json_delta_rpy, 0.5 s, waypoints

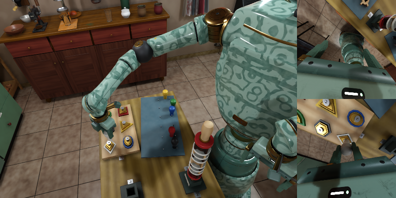R 563 -372 125, -1 1 -100, -23 97 2, 32. L 282 157 220, 4 0 -100, 0 -100 0, 110. Base. Camera 687 140 810, -42 -58 -70, -78 63 -6

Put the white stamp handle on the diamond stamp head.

{"right": {"position": {"x": 9.7, "y": -3.8, "z": -14.4}, "rotation": {"roll": -0.7, "pitch": -0.2, "yaw": 0.7}, "grip": 0.00}, "left": {"position": {"x": -0.4, "y": 0.0, "z": 0.0}}, "base": {"forward": 0.0, "left": 0.1, "turn_left": 0.0}}
